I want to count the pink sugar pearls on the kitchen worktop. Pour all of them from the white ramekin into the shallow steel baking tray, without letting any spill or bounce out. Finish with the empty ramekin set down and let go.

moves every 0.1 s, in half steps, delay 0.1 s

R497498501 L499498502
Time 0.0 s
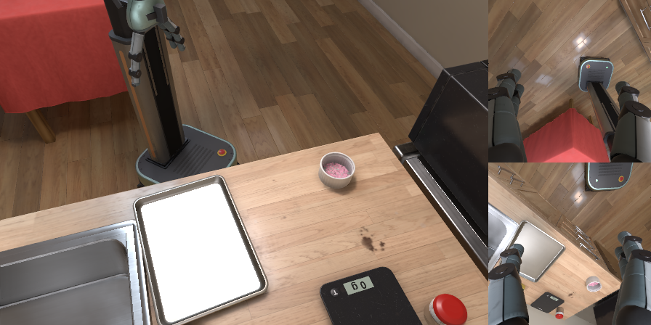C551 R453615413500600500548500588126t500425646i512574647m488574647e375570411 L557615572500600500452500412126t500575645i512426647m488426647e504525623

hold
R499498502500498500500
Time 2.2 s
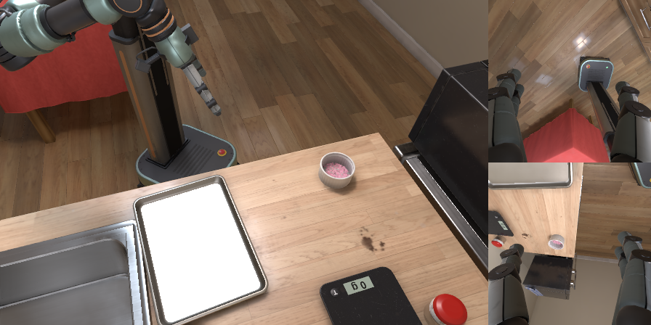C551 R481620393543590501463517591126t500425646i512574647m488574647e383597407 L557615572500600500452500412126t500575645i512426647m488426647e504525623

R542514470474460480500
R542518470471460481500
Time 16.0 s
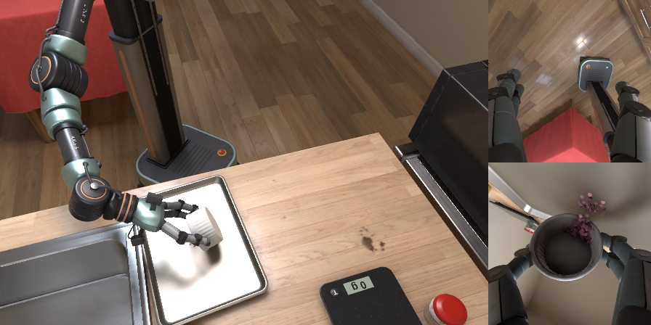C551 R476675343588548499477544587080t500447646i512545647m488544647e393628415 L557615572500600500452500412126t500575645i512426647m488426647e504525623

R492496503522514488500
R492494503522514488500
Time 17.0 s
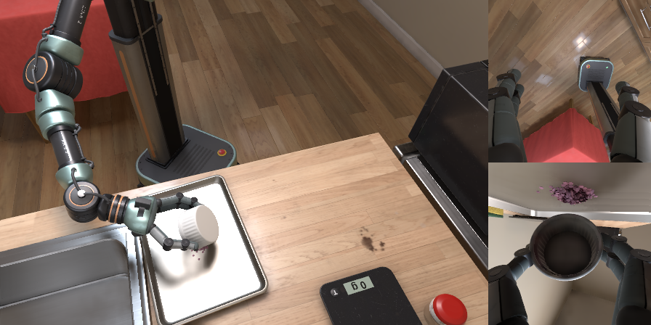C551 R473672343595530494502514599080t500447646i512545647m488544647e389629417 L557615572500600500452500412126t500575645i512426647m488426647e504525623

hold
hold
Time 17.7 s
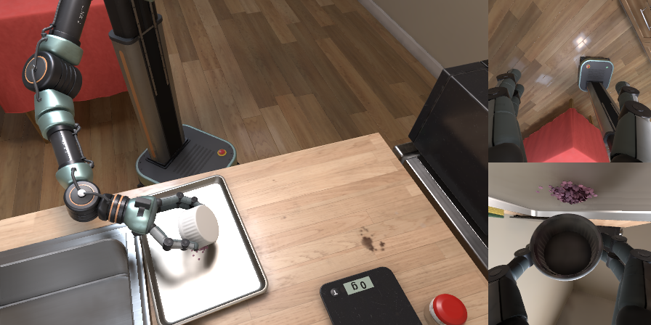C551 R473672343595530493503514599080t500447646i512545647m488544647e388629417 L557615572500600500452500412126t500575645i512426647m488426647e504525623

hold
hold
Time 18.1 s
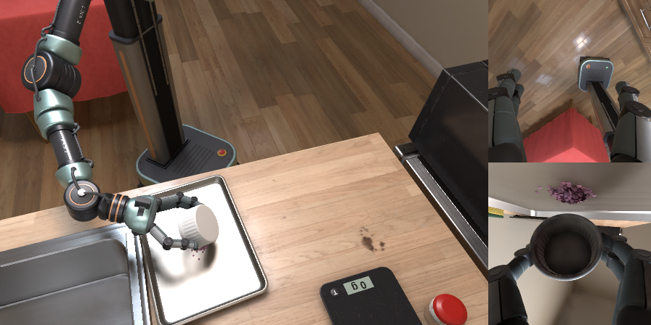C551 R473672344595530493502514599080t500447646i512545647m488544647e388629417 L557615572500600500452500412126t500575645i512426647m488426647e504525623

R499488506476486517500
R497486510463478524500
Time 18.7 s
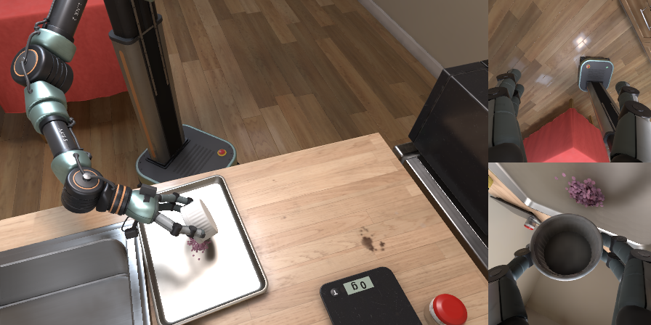C551 R473670346587550500471550582080t500447646i512545647m488544647e386624415 L557615572500600500452500412126t500575645i512426647m488426647e504525623

R499486511444454514500
R500488513444452510500
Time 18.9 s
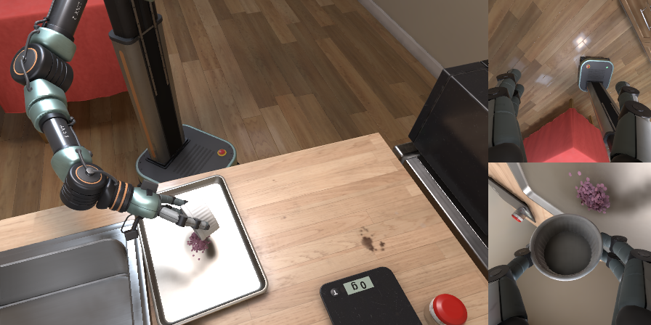C551 R473669347583556503455563564080t500447646i512545647m488544647e387622414 L557615572500600500452500412126t500575645i512426647m488426647e504525623

R500490513445450506500
R500490513446450504500
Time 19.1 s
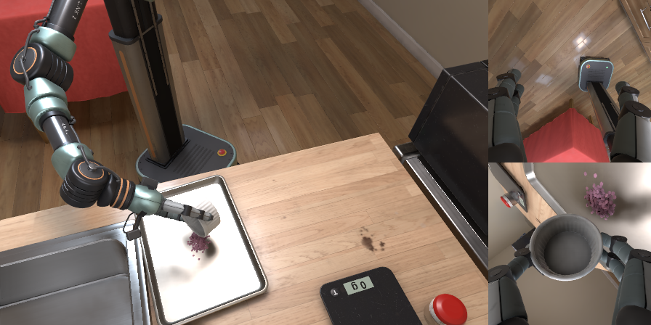C551 R473668348580559506444572541080t500447646i512545647m488544647e387622413 L557615572500600500452500412126t500575645i512426647m488426647e504525623

R504490515445448503500
R506490514445448502500
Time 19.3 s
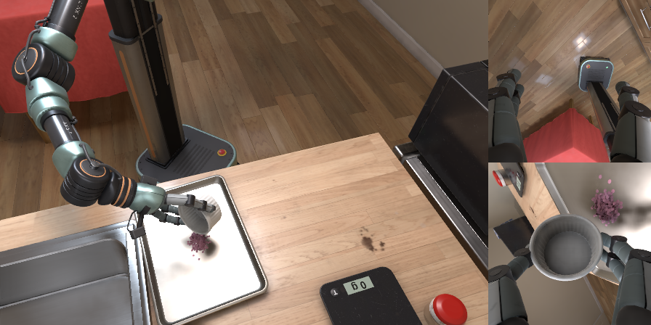C551 R473668349577563509436577509080t500447646i512545647m488544647e389621413 L557615572500600500452500412126t500575645i512426647m488426647e504525623

R511490514446448500500
R516492517449448499500
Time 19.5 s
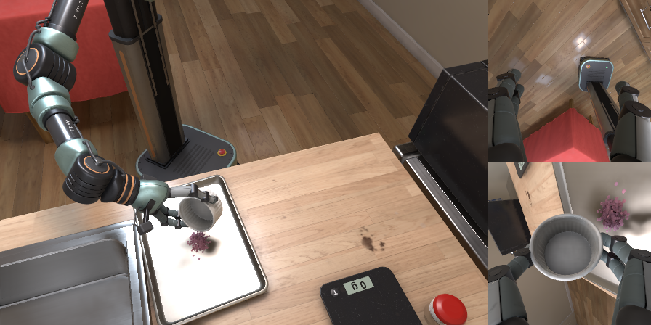C551 R474667350576565511436576488080t500447646i512545647m488544647e389621412 L557615572500600500452500412126t500575645i512426647m488426647e504525623

R526492520447448498500
R538492522445446497500
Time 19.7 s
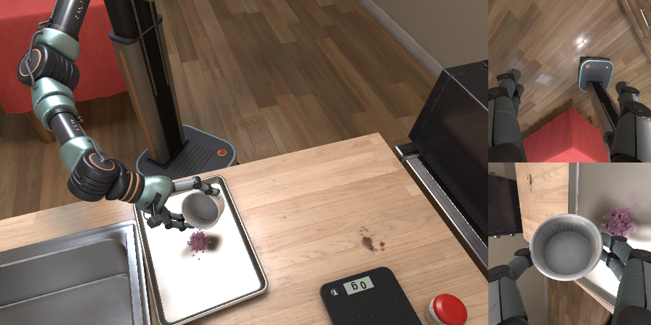C551 R476667352573567513441572463080t500447646i512545647m488544647e391622412 L557615572500600500452500412126t500575645i512426647m488426647e504525623

R554492525448450496500
R571490529447452494500
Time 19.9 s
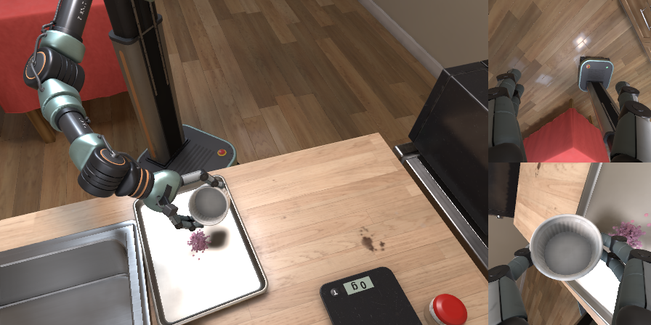C551 R482667354571569513454560435080t500447646i512545647m488544647e396625413 L557615572500600500452500412126t500575645i512426647m488426647e504525623

R587490533451456491500
R596490535454460490500
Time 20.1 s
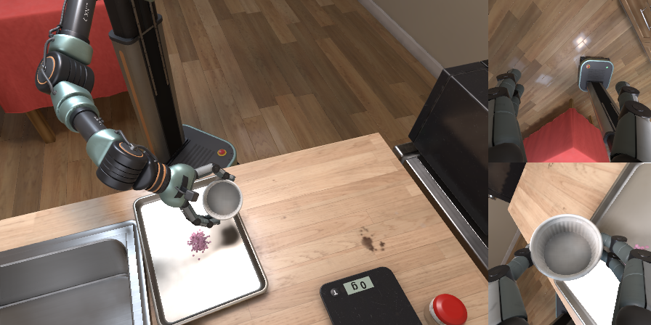C551 R489666357571569513464551422080t500447646i512545647m488544647e398626413 L557615572500600500452500412126t500575645i512426647m488426647e504525623

R607492541456466489500
R607494541460472491500
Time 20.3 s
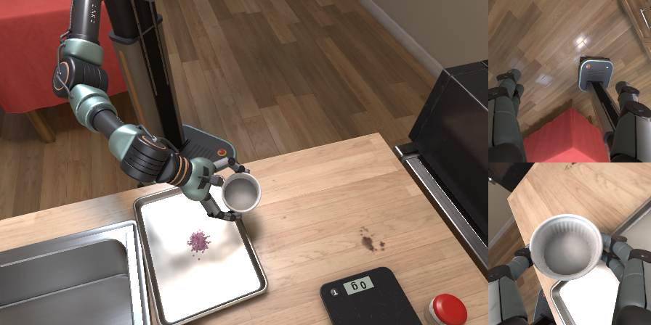C551 R499666360572569512478538410080t500447646i512545647m488544647e405630414 L557615572500600500452500412126t500575645i512426647m488426647e504525623

R612496545462476490500
R612496548466478487500
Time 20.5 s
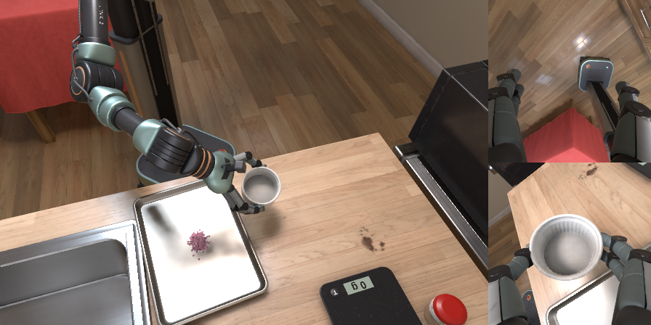C551 R514666365574567508491522403080t500447646i512545647m488544647e417635418 L557615572500600500452500412126t500575645i512426647m488426647e504525623

R608500552471484487500
R608504557472488488500
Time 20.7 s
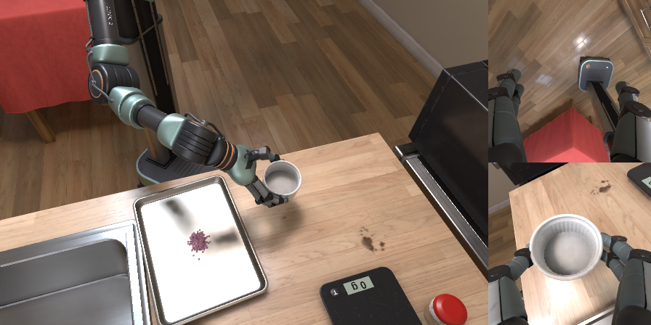C551 R526666370576565506498512401080t500447646i512545647m488544647e425638422 L557615572500600500452500412126t500575645i512426647m488426647e504525623

R606508565478496491500
R604512568485504495500
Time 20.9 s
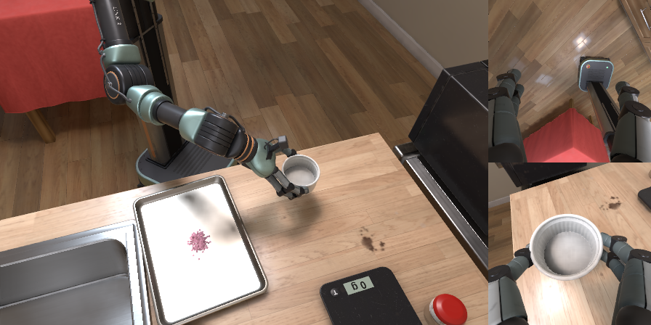C551 R538667377578562502501503400080t500447646i512545647m488544647e432641427 L557615572500600500452500412126t500575645i512426647m488426647e504525623

R598524568493512496500
R592534562498516499500
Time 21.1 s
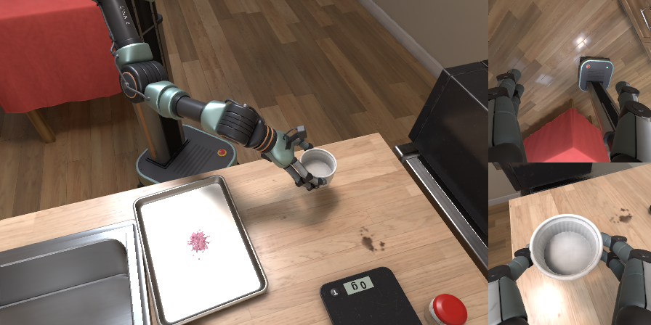C551 R546668382579562499498500400080t500447646i512545647m488544647e436643430 L557615572500600500452500412126t500575645i512426647m488426647e504525623

R568544548500518500500
R541542530500514500500
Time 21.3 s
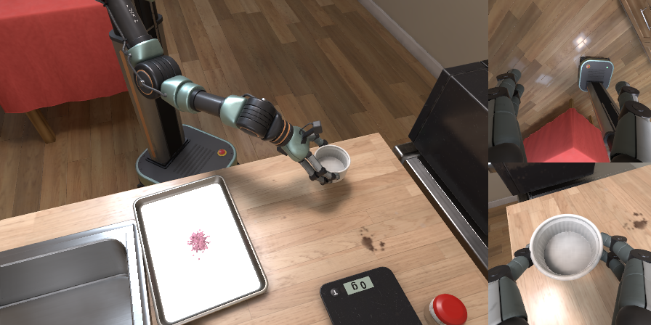C551 R557674389578562493491500400080t500447646i512545647m488544647e446645440 L557615573500600500452500412126t500575645i512426647m488426647e504525623

R515538514500510500500
R504526506501506498500
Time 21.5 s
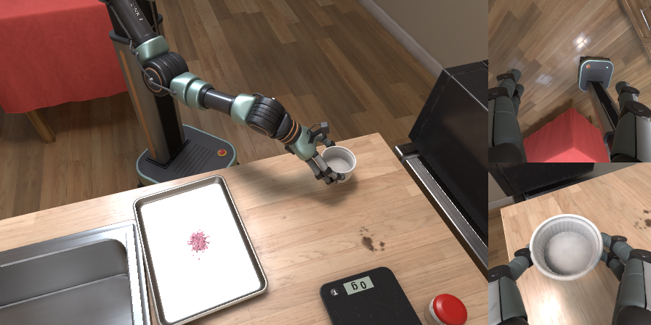C551 R559678390578562490488500401080t500447646i512545647m488544647e447645441 L557615573500600500452500412126t500575645i512426647m488426647e504525623

R497520501
R497516501500502500500
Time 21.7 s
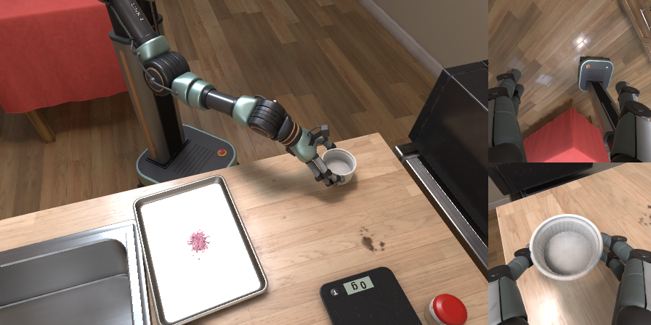C551 R559680390578562489486500401080t500447646i512545647m488544647e448646443 L557615572500600500452500412126t500575645i512426647m488426647e504525623

R497510501
R499504502
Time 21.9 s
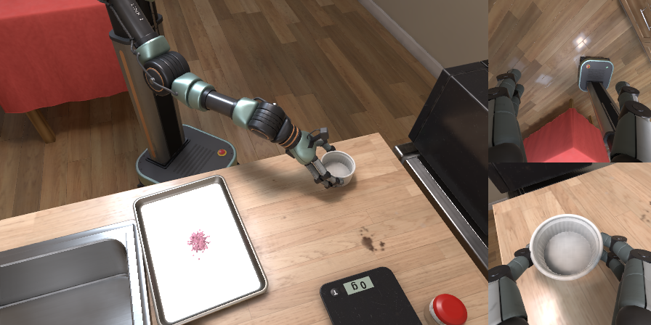C551 R559682390578562488485500401080t500447646i512545647m488544647e448646443 L557615572500600500452500412126t500575645i512426647m488426647e504525623

hold
hold
hold
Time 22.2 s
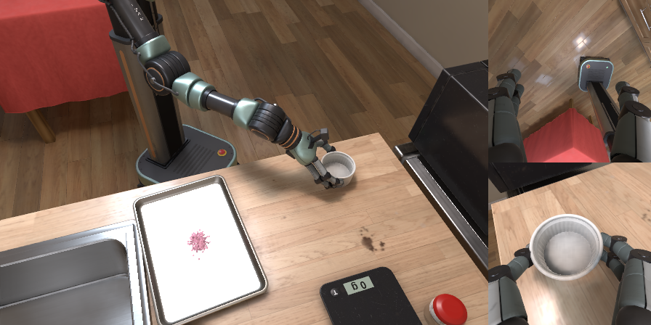C551 R559683390578562488485500401080t500447646i512545647m488544647e448646443 L557615573500600500452500412126t500575645i512426647m488426647e504525623

hold
R497500501t500518500i500485499m500486499
Rt500506500i500495500m500495500
Rt500499500i500501500m500501500
Rt500498500i500502500m500502500
Rt500497500i500503500m500503500
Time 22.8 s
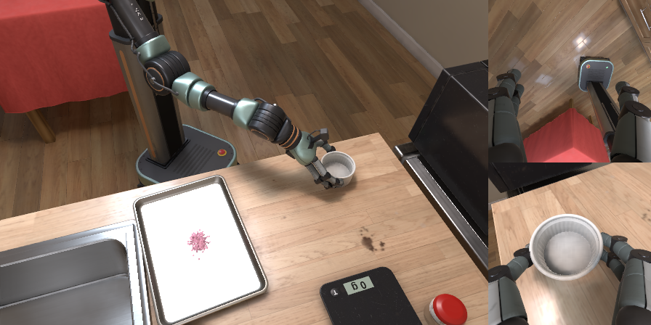C551 R559683390578562488485500401083t500445645i512546647m488545647e448646443 L557615573500600500452500412126t500575645i512426647m488426647e504525623

Rt500496500i500504500m500504500
Rt500490500i500513500m500514500
